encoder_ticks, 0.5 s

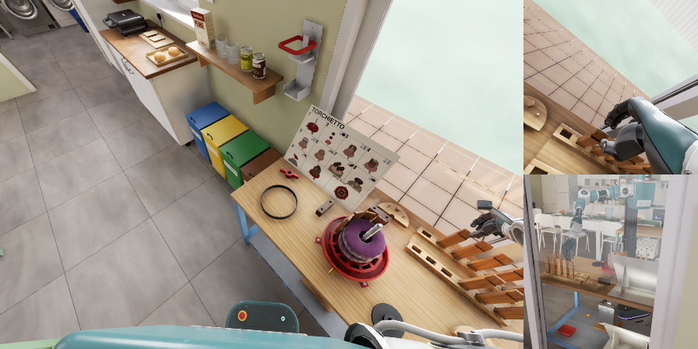R joints 3 84 -39 68 62 -23 53, 398 -686 177, 0 1 -100, 71 -71 0, 25, tips 15 27 125, 24 66 125, 7 67 125, -10 40 66, -21 39 59. Torso joints 870. Base. Camera 124 -3 821, 58 4 -81, 6 -100 0
2080,3001,1603,2825,2756,1781,2646,25,15,27,125,24,66,125,7,67,125,-10,40,66,-21,39,59,870,0,0,2048

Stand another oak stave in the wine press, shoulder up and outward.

2137,2951,1547,2781,2705,1791,2669,6,15,37,125,24,57,125,7,56,125,-10,41,65,-21,39,59,870,0,0,2048
